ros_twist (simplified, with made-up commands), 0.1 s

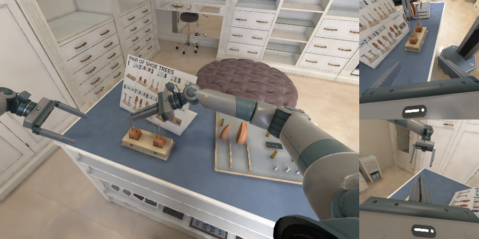R 669 -15 175, 19 92 -35, 98 -20 0, 5. L 721 220 134, -24 -75 -62, -95 30 0, 128. Base. Head -19 46. Camera 134 -26 681, 65 -23 -72, -33 -95 0

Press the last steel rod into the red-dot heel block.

right_twist: {linear: {x: 0.009, y: -0.003, z: -0.020}, angular: {x: 0.00, y: 0.00, z: 0.00}}
right_gripper: {position: 0.000}
left_twist: {linear: {x: 0.000, y: 0.000, z: 0.000}, angular: {x: 0.00, y: 0.00, z: 0.00}}
left_gripper: {position: 0.128}
cmd_vel: {linear: {x: 0.000, y: 0.000}, angular: {z: 0.00}}
head: {pan: 0.00, tilt: 0.00}
